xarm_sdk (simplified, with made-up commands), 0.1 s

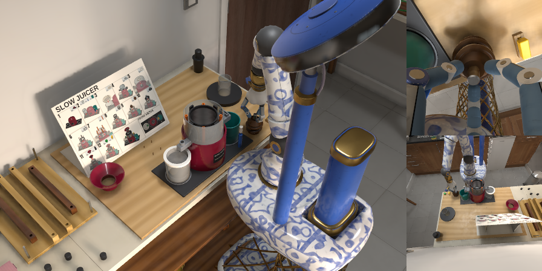R 331 -183 99, 0 0 -100, -80 -60 0, 31, tips 0 -24 147, 21 12 146, -21 12 147. Base. Camera -516 971 1433, 49 -50 -72, -71 -71 0
arm.set_servo_cartesian([330.7, -183.2, 99.1, -179.8, -0.2, -53.5])
arm.set_gripper_position(188)
arm.move_thumb(0.0, -23.8, 146.6)
arm.move_index(20.6, 11.6, 146.4)
arm.move_middle(-20.6, 11.7, 146.8)
base.move(0.0, 0.0, 0.0)

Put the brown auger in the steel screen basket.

arm.set_servo_cartesian([330.6, -183.1, 98.9, -179.7, -0.2, -53.5])
arm.set_gripper_position(125)
arm.move_thumb(0.0, -18.8, 146.6)
arm.move_index(13.6, 8.1, 146.4)
arm.move_middle(-15.6, 8.7, 146.8)
